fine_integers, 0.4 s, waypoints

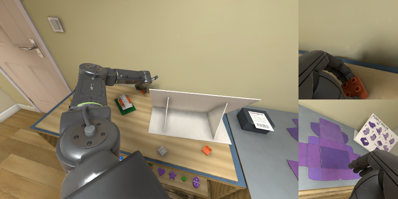R 504 -348 337, 0 0 -100, 100 0 0, 81, tips 13 -10 103, 18 89 104, 3 90 105, -11 90 102, -24 88 86. L 458 648 45, 21 1 -98, 3 -100 0, 26, tips 13 -20 104, 20 -59 105, 5 -59 105, -8 -34 54, -18 -33 48. Base. Head 55 42. Camera 101 69 571, 43 61 -67, 82 -58 0
50358,-34798,33693,22194,22197,14,8060,1254,-1037,10329,1774,8900,10427,331,8962,10528,-1054,8991,10218,-2367,8784,8576,45796,64830,4494,-31189,-433,-3261,2589,1269,-2036,10424,1994,-5872,10535,536,-5899,10484,-845,-3404,5350,-1766,-3307,4840,0,0,0,9574,7333

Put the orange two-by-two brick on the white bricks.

50298,-34814,33718,22190,22195,31,8060,1252,-1034,10330,1776,8898,10428,330,8961,10529,-1056,8989,10218,-2368,8783,8577,38702,61340,10432,-31232,392,-3270,1131,1562,-4890,9336,1812,-4264,10036,452,-4397,9986,-844,-3401,5069,-1684,-3311,4568,8,-1,-5,9572,7333
